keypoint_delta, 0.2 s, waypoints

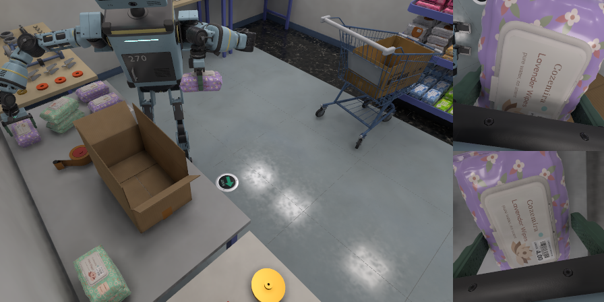R -1155 1041 1146, -6 100 -5, -77 -8 -64, 110. L -125 715 1101, 1 99 -17, 9 -17 -98, 97. Base. Camera 1098, -1 73 68, 100 1 0

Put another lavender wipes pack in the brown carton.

R485511488527481521527519521 L499498500502501504500500495 B500500500
